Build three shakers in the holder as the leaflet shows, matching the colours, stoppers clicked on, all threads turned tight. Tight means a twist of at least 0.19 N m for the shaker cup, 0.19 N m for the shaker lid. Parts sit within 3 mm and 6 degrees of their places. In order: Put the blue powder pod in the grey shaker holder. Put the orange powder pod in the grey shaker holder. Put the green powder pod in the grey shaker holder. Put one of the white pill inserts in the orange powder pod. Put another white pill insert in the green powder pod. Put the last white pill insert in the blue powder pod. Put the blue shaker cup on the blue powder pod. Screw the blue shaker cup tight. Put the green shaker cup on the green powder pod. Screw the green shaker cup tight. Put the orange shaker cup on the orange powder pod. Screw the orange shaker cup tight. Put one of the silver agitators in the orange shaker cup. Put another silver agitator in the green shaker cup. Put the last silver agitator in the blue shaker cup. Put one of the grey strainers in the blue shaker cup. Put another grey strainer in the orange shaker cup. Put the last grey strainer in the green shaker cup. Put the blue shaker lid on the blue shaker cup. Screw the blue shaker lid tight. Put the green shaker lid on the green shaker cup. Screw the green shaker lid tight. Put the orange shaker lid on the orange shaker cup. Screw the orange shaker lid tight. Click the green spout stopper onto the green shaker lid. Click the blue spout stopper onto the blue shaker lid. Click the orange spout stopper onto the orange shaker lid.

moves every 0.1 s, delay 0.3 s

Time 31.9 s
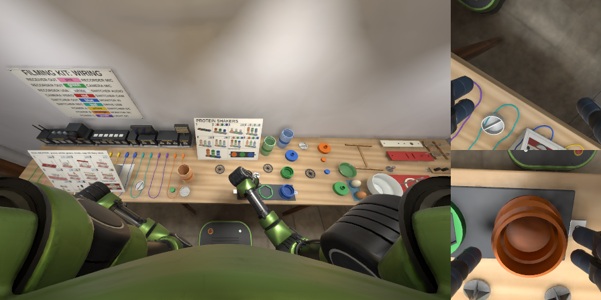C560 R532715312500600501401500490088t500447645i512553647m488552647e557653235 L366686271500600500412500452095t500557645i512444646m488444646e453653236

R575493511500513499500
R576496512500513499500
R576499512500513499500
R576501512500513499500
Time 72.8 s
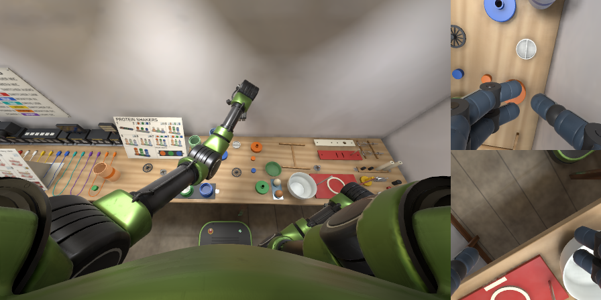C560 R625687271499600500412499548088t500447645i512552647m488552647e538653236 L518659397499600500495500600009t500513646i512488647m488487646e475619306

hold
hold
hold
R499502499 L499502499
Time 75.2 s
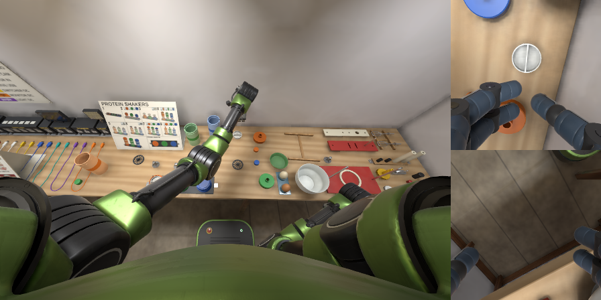C560 R626688271500600500412500548088t500447645i512552647m488552647e539653236 L518660397500600500495500600009t500513646i512488647m488487646e477620306

R499527499e501529500 L499527499e500528501
R499528499e501529500 L499528499e500528501
R499526499e501529501 L499526499e500527501
R500523499e502529501 L499523499e501527502
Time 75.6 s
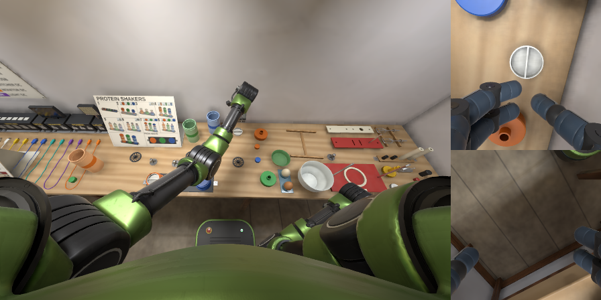C560 R626688271500600500412500548088t500447645i512552647m488552647e539654236 L518660397500600500495500600009t500513646i512488647m488487646e477621306

R500517499e502525501 L499517499e501522502
R499510499
hold
hold
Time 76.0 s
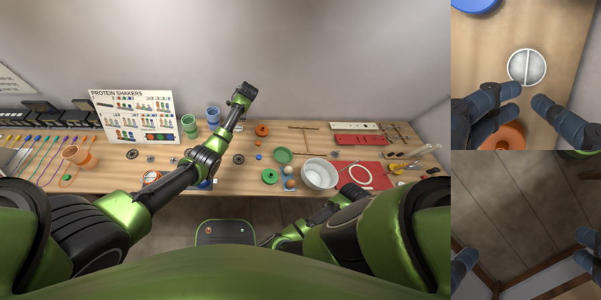C560 R626687271500600500412500548088t500447645i512552647m488552647e539654236 L518660397500600500495500600009t500513646i512488647m488487646e477620306

hold
L496512499496500500500
L493525499493500499500
L492538499492500499500
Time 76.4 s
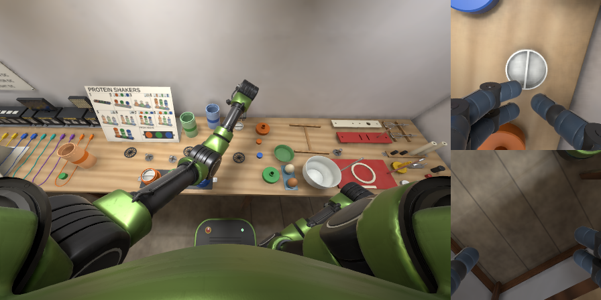C560 R626686271500600500412500548088t500447645i512552647m488552647e539653236 L518659397500600500495500600009t500513646i512488647m488487646e477619306

L493544499494500499500
L496541499
L498534498
L499522498
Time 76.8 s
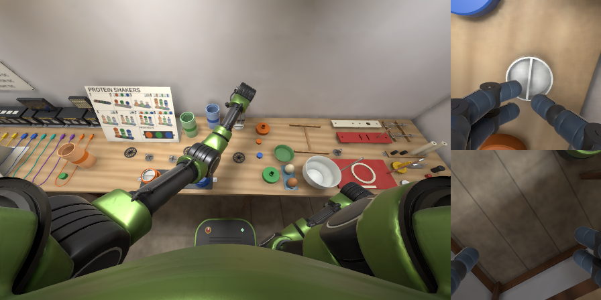C560 R626687271500600500412500548088t500447645i512552647m488552647e539653236 L516670397500600492495508600009t500513646i512488647m488487646e476618308

L499512498
hold
hold
Lt500495500i500504500m500504500
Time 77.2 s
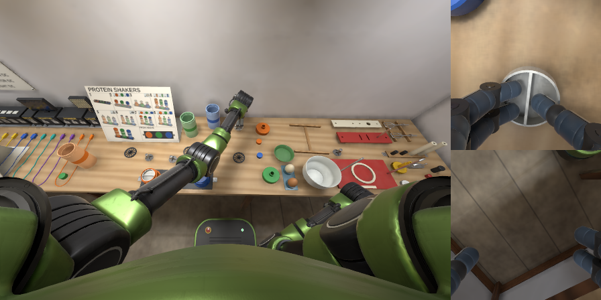C560 R626687271500600500412500548088t500447645i512552647m488552647e539653236 L516677397500600491496509600009t500513646i512488647m488487646e476618308

Li500505500
Lt500495500i500505500m500505500
Lt500495500i500501500m500502500
Lt500496498i500504498m500503499
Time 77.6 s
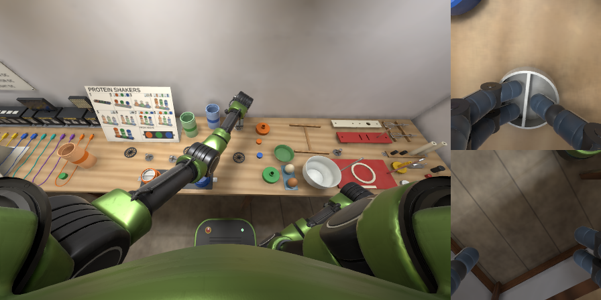C560 R626687271500600500412500548088t500447645i512552647m488552647e539653236 L516677397500600491496509600003t500510646i512490647m488489647e476618308

Lt500492496i500507497m500506497
Lt500489493i500511495m500510495
Lm500509496
Lt500489495m500509496
hold
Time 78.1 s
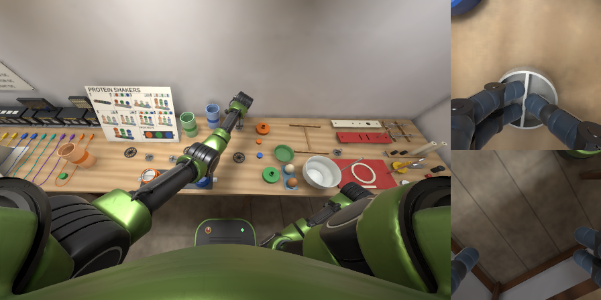C560 R626687271500600500412500548088t500447645i512552647m488552647e539653236 L516677397500600491496509600000t500507645i512491647m488491646e476618308

hold
hold
hold
L498498499
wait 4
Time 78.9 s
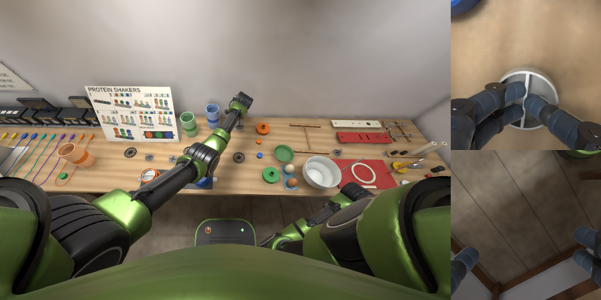C560 R626687271500600500412500548088t500447645i512552647m488552647e539653236 L516677397500600491496509600000t500507645i512492646m488492646e475618308

L497488496
L495477491
L486467478500501500500
L477464462
L469467448
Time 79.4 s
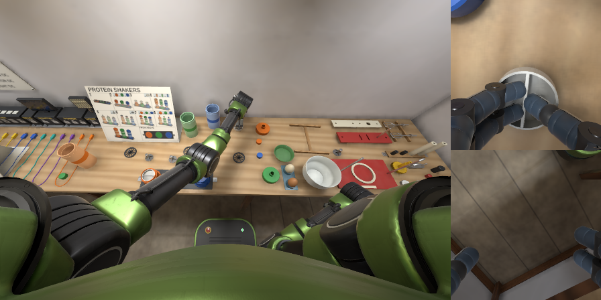C560 R626687271500600500412500548088t500447645i512552647m488552647e539653236 L515674396501600492496508600000t500507645i512492646m488492646e475619307

L464472439499501500500
L462477435499502500500
L461481434
L460485433
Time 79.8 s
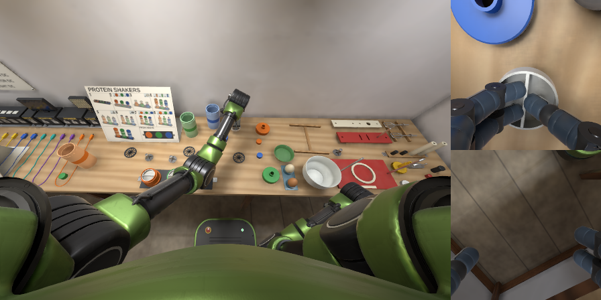C560 R626687271500600500412500548088t500447645i512552647m488552647e539653236 L508665384501600492496508600000t500507645i512492646m488492646e469631297

L460487433499501501500
L459489432499501501500
L460490432499502501500
L459491432
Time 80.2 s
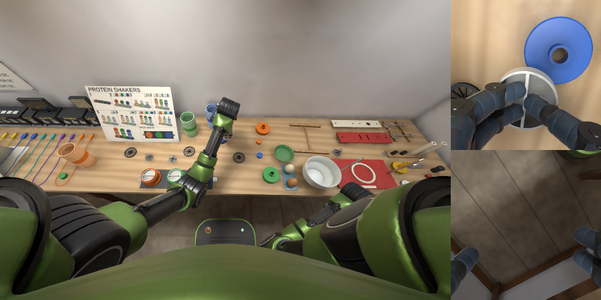C560 R626687271500600500412500548088t500447645i512552647m488552647e539653236 L496659364501600492498508600000t500507645i512492646m488492646e461643282

L460492432
L460493432
L460495432499502500500
L460499432
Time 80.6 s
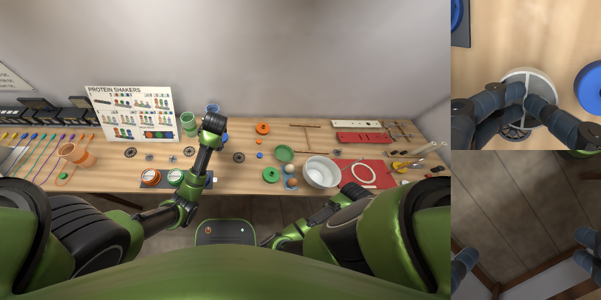C560 R626687271500600500412500548088t500447645i512552647m488552647e539653236 L484656343500600493500507600000t500507645i512492646m488492646e453650267

L461503435
L468510447499501501500
L477515461
L487513477
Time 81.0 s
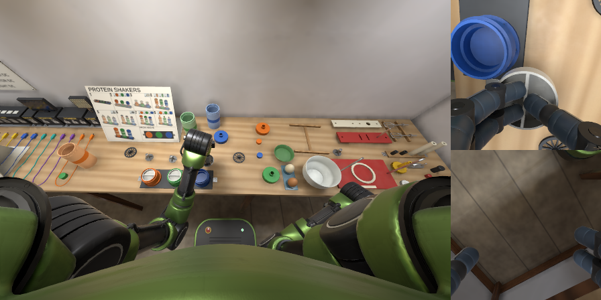C560 R626687271500600500412500548088t500447645i512552647m488552647e539653236 L471656320500600492501508600000t500507645i512492646m488492646e444653249

hold
L497503496499500500500
L499501499
hold
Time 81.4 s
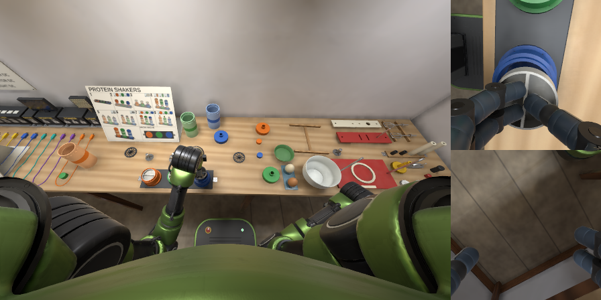C560 R626687272500600500412500548088t500447645i512552647m488552647e540653237 L466659313500600492502508600000t500507645i512492646m488492646e438653237

R500500499
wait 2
L500500499
hold
L500501499
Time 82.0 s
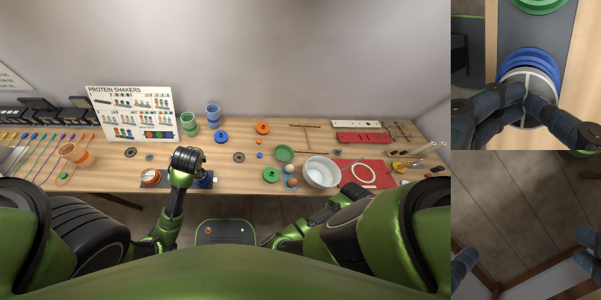C560 R626687271500600500412500548088t500447645i512552647m488552647e539653236 L466660313500600491502509600000t500507645i512492646m488492646e438653237

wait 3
L500500499
L501502499
L501507499
L500513499
L500518499
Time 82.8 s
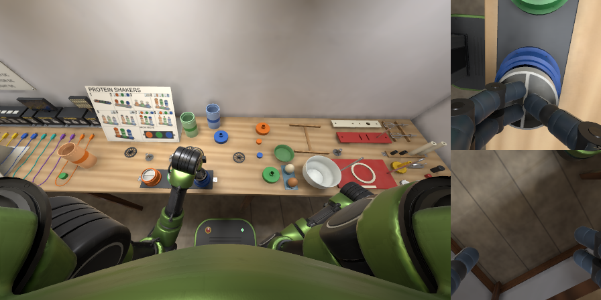C560 R626687271500600500412500548088t500447645i512552647m488552647e540653236 L466660313500600491502509600000t500507645i512492646m488492646e438653236

L499519499
L499514499
hold
hold
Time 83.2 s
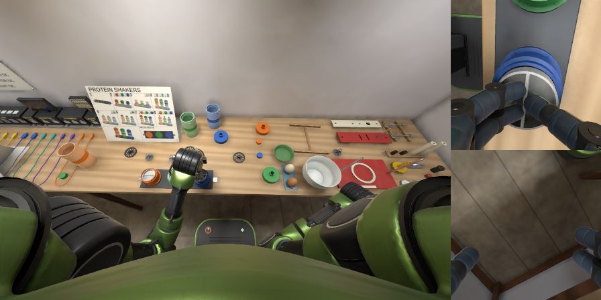C560 R626687271500600500412500548088t500447645i512552647m488552647e540653236 L467664313500600491502509600000t500507645i512492646m488492646e437653233

hold
hold
Lt500492496i500507497m500507497
Lt500497499i500503499m500503499
